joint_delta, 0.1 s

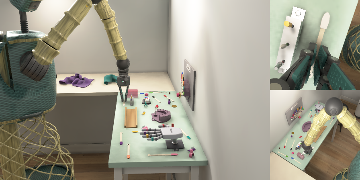R joints 141 0 11 121 -33 -29 150, 601 -165 21, -6 -15 -99, -93 37 0, 8. Torso joints 554. Camera -6 -1924 677, 35 89 -31, 93 -37 -2

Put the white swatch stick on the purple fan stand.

R501494499499502495501498
